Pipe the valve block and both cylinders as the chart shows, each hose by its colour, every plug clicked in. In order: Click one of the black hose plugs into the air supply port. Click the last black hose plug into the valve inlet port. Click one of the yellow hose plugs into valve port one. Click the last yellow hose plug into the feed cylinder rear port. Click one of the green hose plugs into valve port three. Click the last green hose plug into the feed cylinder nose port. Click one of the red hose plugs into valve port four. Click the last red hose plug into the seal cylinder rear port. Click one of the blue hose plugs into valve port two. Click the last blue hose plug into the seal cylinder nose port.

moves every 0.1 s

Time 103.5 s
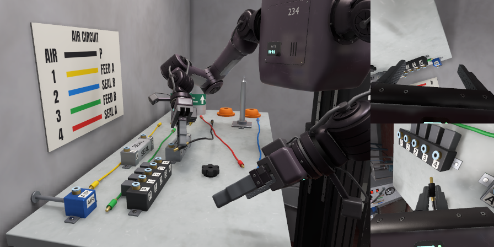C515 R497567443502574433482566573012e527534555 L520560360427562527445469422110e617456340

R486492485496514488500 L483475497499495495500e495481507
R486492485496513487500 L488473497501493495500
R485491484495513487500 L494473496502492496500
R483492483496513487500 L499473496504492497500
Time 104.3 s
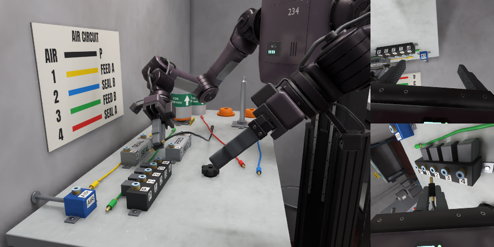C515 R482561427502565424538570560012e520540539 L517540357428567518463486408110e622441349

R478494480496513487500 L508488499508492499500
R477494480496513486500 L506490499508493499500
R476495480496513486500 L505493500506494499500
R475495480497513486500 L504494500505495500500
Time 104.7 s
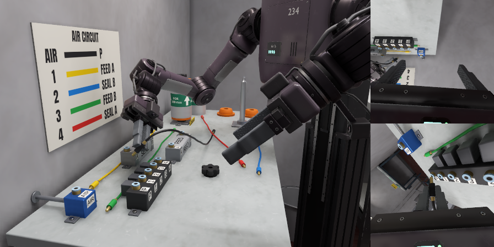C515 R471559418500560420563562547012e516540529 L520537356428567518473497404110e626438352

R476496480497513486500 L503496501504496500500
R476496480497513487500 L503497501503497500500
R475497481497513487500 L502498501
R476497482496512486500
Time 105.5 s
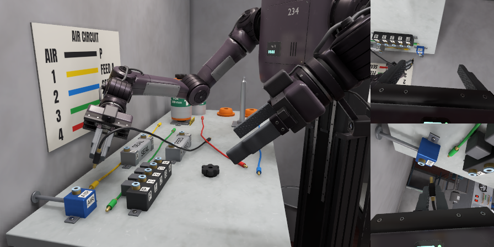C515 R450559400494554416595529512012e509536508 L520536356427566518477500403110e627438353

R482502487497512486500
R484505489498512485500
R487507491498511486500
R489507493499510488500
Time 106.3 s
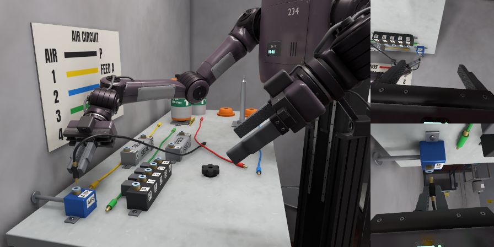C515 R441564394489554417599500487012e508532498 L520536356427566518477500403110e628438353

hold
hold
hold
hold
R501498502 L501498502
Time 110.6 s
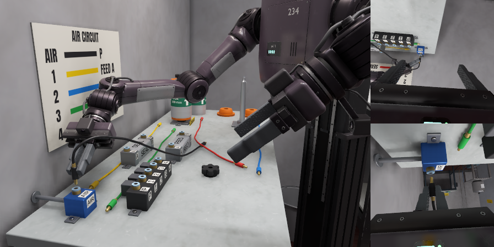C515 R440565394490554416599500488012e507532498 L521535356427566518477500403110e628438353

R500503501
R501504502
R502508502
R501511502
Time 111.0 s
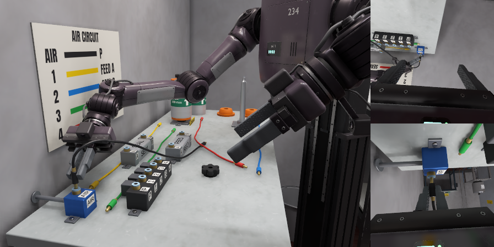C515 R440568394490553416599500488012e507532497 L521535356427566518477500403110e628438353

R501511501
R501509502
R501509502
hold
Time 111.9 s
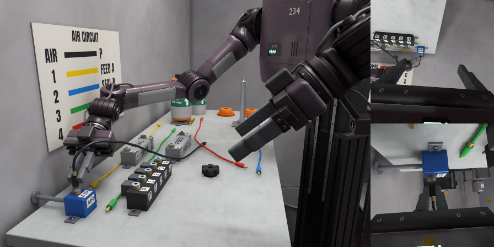C515 R440569394490551415599500488012e507532497 L521535356427566518477500403110e628438353

R501526502
R501527502
R501525502
R501516502
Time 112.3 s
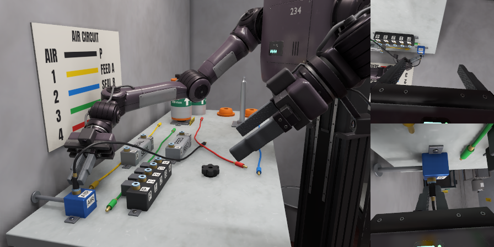C515 R440571394489550414599501488012e507532497 L521535357427566518477500403110e627438353

R501507502
R501501502
R501497502
R501496502
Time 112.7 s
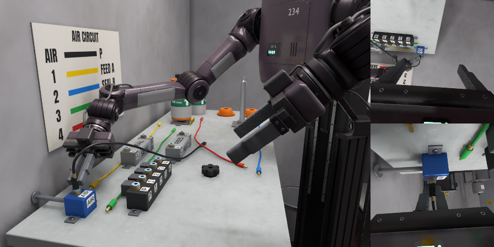C515 R440571393490554416599499488012e507532497 L520536356427566518477500403110e628438353

hold
hold
hold
R502498502
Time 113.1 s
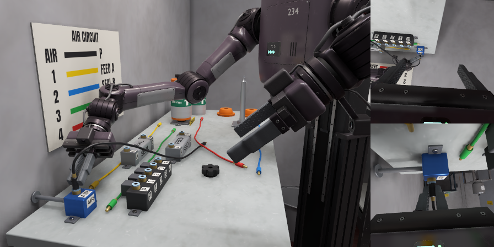C515 R440571393490554416599500488012e507532497 L520535356427566518477500403110e628438354

hold
hold
hold
R501498502500500500515 L502500504502501501489
L503501507504503502467
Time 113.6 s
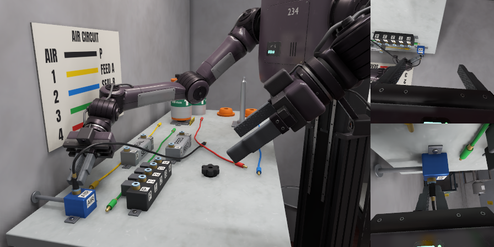C515 R440571393490554416599500488012e508532497 L521536356427565519476501403110e628438353

L505507514507505503500
L507515521510506504460
L508523529510507504463
L509529536508508504461
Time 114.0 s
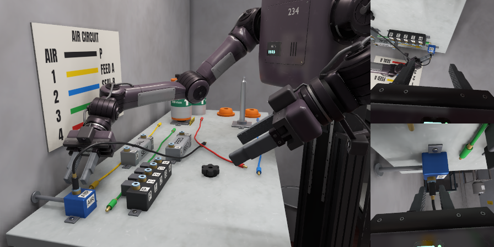C515 R440570394490554416599500488027e508532497 L523542365426558533467512406065e628446348

L509531541506508504500
R502499503 L509530543505507504478
R503497509 L508528545503506503500
R505494516500500502500 L508526547502507503496
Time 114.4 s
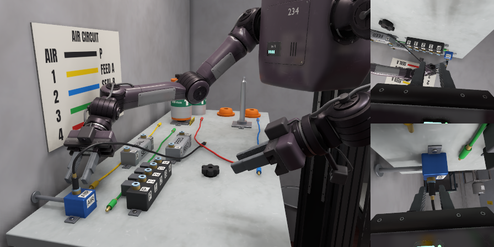C515 R441570395490554417599500488027e508533498 L526556383427551545457517411028e627463341

R508493525501500505500 L507524549501507502500
R511495531502499508500 L506522550500507502500
R512496533502499512500 L505519551499507502500
R513497534503498515500 L505517551499507501500
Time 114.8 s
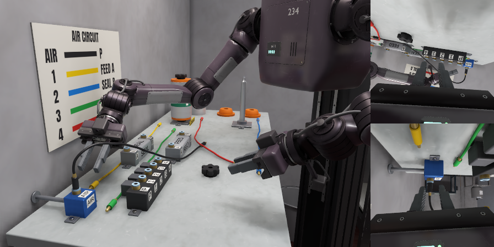C515 R445568407483555418599512488027e514541511 L528566404430548553447516417024e632487339

R516497535504497516500 L504514552498507501500
R517497536505497517500 L503512553498507501500
R519496539506495517500 L502510553497507500500
R521494542506494516500 L502508553496508500500
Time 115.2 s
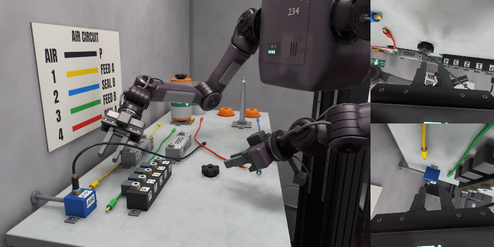C515 R452566423474555421593538496027e523545529 L529572427435549559439513422024e634512347

R522492544506492515500 L501506554496509500500
R524489544506490514500 L500505554495509500500
R524486542505488512500e514487539 L499504553494509499500
R523484540505486509500e509484535 L499503552494510499500
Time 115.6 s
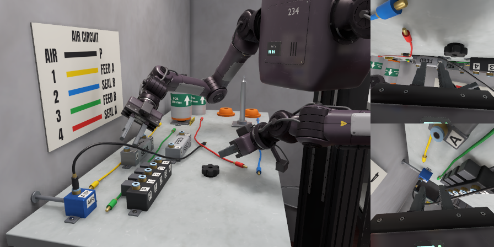C515 R462562442473557422582556512027e531541548 L529574451444554563429507430024e626533358

R521482534504484506500 L498502550493511498500
R518482528503483503500 L498503546491511498500
R513485520501483500500 L497504539491511498500
R509487514500485499500 L498505530492510497500
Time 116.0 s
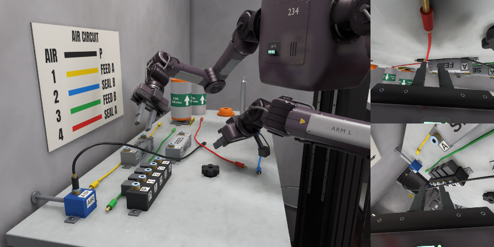C515 R470555454489559420573560534027e529533559 L527576471456563564418501443024e610547371

R506491508500488498500 L498504519494507498500
R504494504500492498500e488489502 L500503511496504499500
Re493492503 L501502505498502499500
R502498500500499500500 L502500501
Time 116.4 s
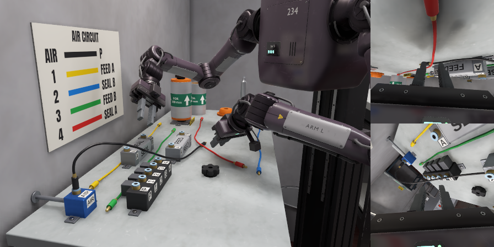C515 R471553457500559419569558543027e525529560 L526578477462568563414500449024e601549376

hold
hold
hold
hold
R502500498 L501500499
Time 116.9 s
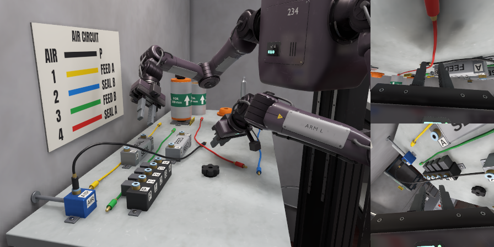C515 R471552457500559419569559543027e525529560 L526578477463568563414500449024e601550376

R502500497 L501500498
L501500498
hold
hold
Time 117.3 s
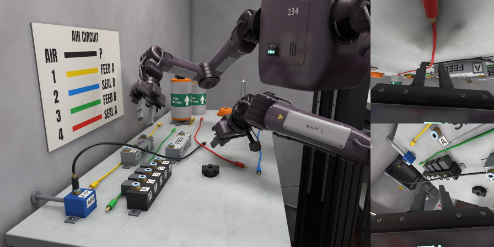C515 R471553456500559419569559543027e525529560 L526578477463568563414500449024e601549376

L500504501
L499508502
L498511503e503503505
L498513504500499500500
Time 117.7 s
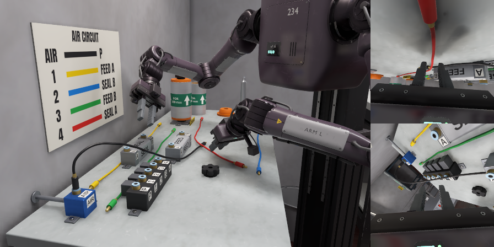C515 R471553456500559419569559543027e525529560 L525582478462568563414500449024e602550377

L498514504
L498513504
L499509503
L500506502
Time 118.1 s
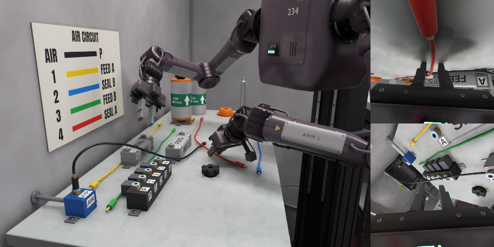C515 R471553456500559419569559543027e525529560 L524586479462568563414500448024e602551378

L500504502
R501500500 L500504501500500500476
hold
hold
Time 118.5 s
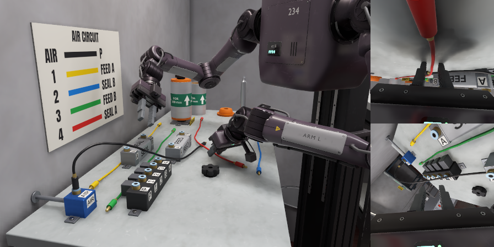C515 R471553456500559419569559543027e525529560 L524586479462568563414500448024e602551378

hold
L500504501
hold
hold
hold
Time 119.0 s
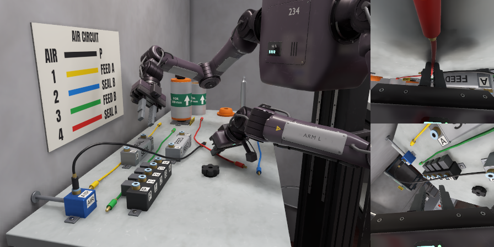C515 R471553456500559419569559543027e525529560 L525586480463568563414501449005e602551379

hold
hold
L499497499499501500500
L501489499499503500500
L505480500500508501500
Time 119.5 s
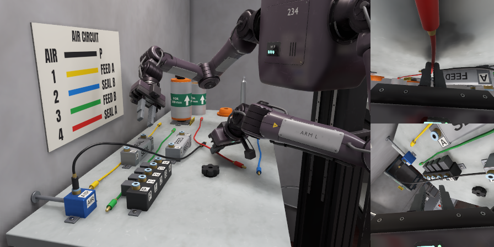C515 R471553457500559419569558543027e525529560 L525583480465568564412500452005e600551378

L509477499500513501500
L513481497500516500500e480496497
L518487496500518499500
L521494496500518499500
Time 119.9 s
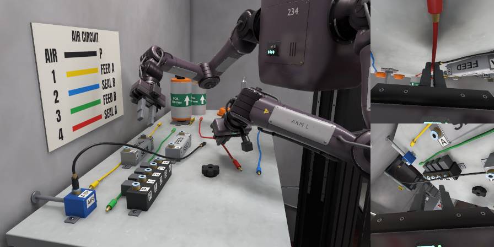C515 R471553456500559419569559543027e525529560 L531576479481568571403500475005e593549376

L522500496500518500500
L520508496500518500500
L516514497500518500500
L511518498500516500500
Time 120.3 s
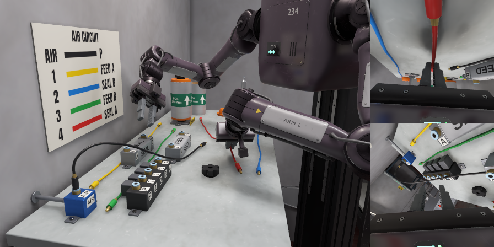C515 R471553456500559419569559543027e525529560 L538581478501568573400500501005e588547374

L507519499500513500500
L505516499500508500500e488495498
L504511499500504500500e491495495
L502506499e496497497
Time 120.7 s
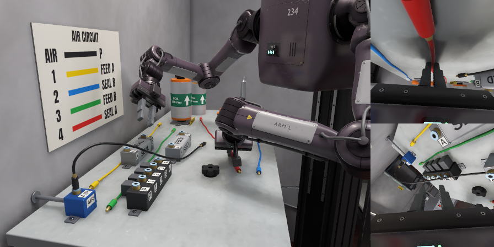C515 R471553456500559419569558543027e525529560 L539586478509568573401500512005e584545373

hold
hold
hold
L501500500500500500500
hold
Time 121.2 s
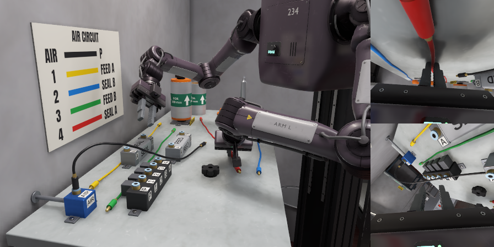C515 R471553456500559419569559543027e525529560 L539586478509567573401500512005e584545373

hold
hold
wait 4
L501499500500500500522
hold
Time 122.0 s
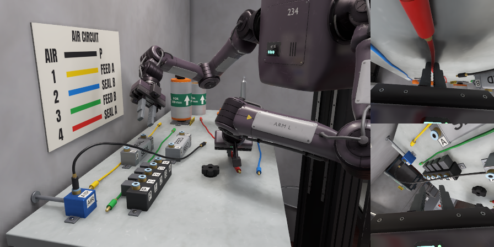C515 R471553456500559419569559543027e525529560 L539586478509567573401500512005e584545373

hold
hold
hold
hold
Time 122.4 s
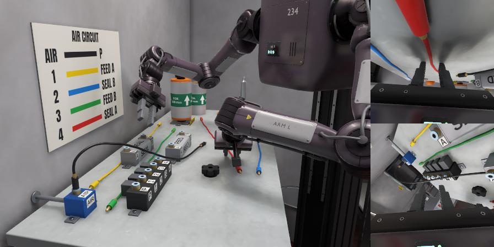C515 R471553456500559419569559543027e525529560 L539586478509567573401500512027e584545373

L501500499
L498499497
L494498495499499500504
L486494496498497500500
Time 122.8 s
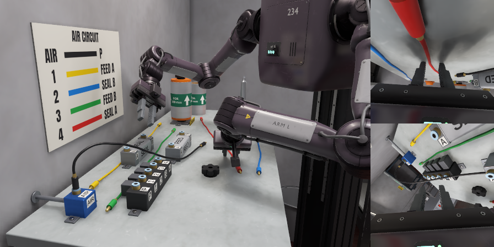C515 R471553456500559419569559543027e525529560 L538586477509568573401500511027e583544373

L477489501499496500507
L470486510498497500500e468492511
L467485520497498500500e458488518
L471486529496500500500e456486525
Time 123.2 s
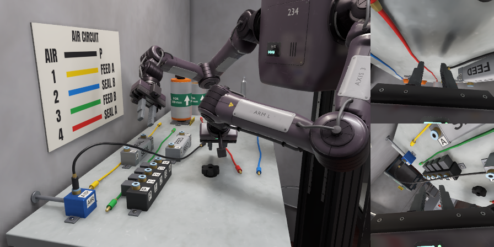C515 R471553456500559419569558543027e525529560 L525581481506570571400501507034e570541378

L477488536496502500500e456484532
L484492536495504501500e458479531
L490496532495505502500e465480530
L495499524496504502500
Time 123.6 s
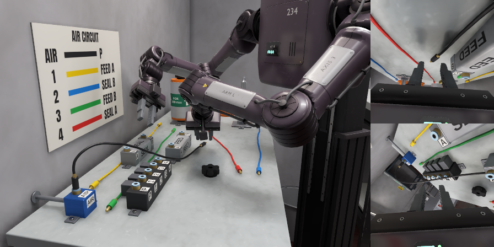C515 R471553457500559419569559543027e525529560 L517577496509575565401501512034e553533391

L498502515497503501500
L500502507
L501500502500501501500
hold
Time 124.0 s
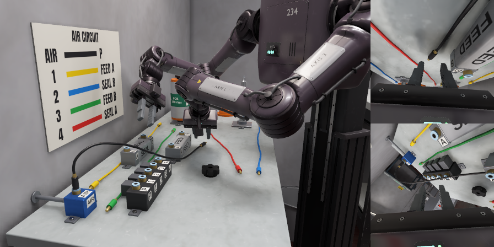C515 R471553456500559419569559543027e525529560 L516578501510577563401500516034e550531396

L501499499500500500500
hold
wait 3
L502499500
hold
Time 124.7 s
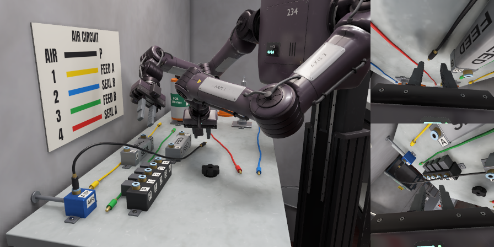C515 R471553456500559419569559543027e525529560 L516578501510577563401500516034e550531396

hold
L502500500
L502504502
L502510503
L502514504
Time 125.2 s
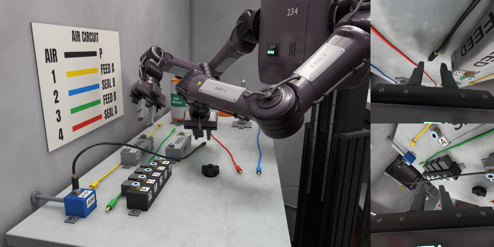C515 R471553456500559419569559543027e525529560 L516580502510577563401501516034e550532397

L503515505501500501500
L502513505
L502510503
hold
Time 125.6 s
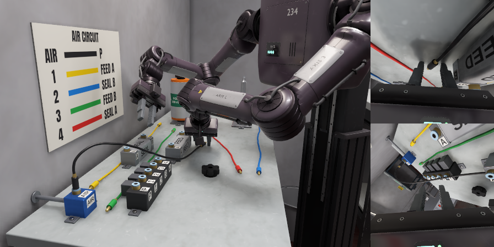C515 R471553456500559419569559543027e525529560 L517586504510577563401500516034e551533398

hold
L501500500500500500466
hold
hold
hold
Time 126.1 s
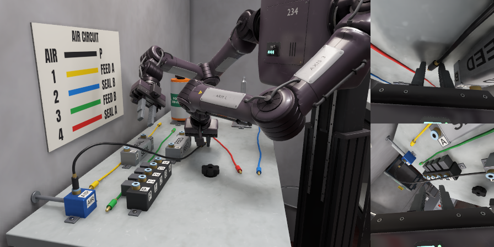C515 R471553456500559419569559543027e525529560 L517586504510577563401500516019e551533398

hold
hold
hold
hold
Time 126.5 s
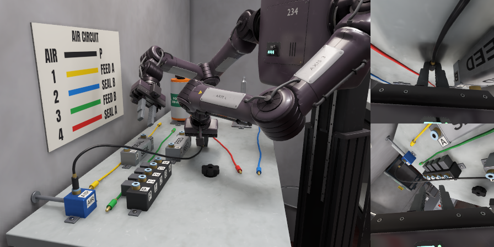C515 R471553456500559419569559543027e525529560 L517587504510577563401500516012e551533398

hold
hold
hold
hold
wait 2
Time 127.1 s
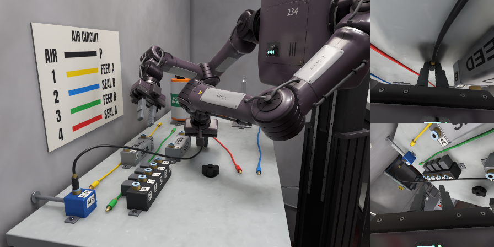C515 R471553456500559419569559543027e525529560 L517587504510577563401500516012e551533398

R502496500501498502500 L502495497499500502500
R502492500501496504500e493490504 L503490494498500503500
R503487500502493507500e488481507 L504484490496501506500
R504483502504491509500e485477508 L506480486494502509500
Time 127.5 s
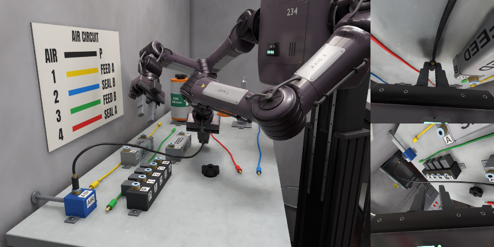C515 R472549457502561421561562549027e522525562 L518582501505580560402494517013e551532396

R505480503505489511500e484475507 L507479482492502512500
R506478504505488512500e485474506 L507479480491503514500
R506476505504488512500e487473506 L506478477490503514500e487477486
R506475506504488512500e489474505 L506478474489502514500e480465484
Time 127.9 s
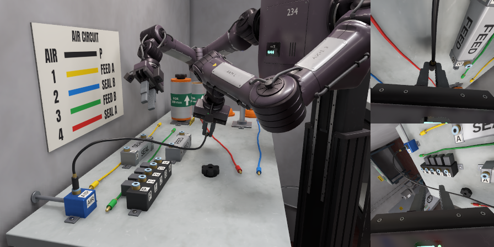C515 R474539459504567426539567563027e516513565 L520572491490587548405477522013e548526389

R507474507504487512500e490472505 L506479470488502514500e478457484
R508474508505487512500e491471505 L505479468488502513500e480452487
R508473509505488512500e494472505 L503478464487502512500e482448489
R508473509504488512500e496474505 L501478461486502512500e485444491
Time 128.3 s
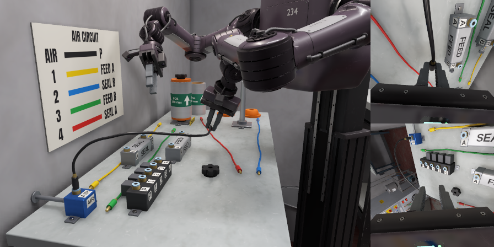C515 R476528463504573431514568572027e513500568 L522563477473591531412464531013e539506382

R507474510504487512500e497478504 L499480459486501512500e489438492
R507475511504487512500e498482502 L496480457486501512500e494433494
R506476512503488512500e499484502 L492481454486501511500e501433496
R506478513503488512500e501485503 L489483452485501510500e507435497
